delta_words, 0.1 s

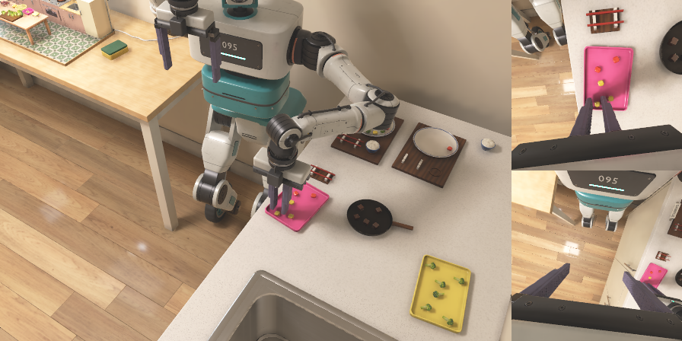R -164 713 1015, 0 100 0, 92 0 -40, 128. L 58 962 775, 0 100 0, 88 0 -48, 21. Base. Camera 991, 0 73 68, 100 0 0

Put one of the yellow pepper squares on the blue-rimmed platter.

R right 0 L down 8 tipaway 0 close 2 B500500500
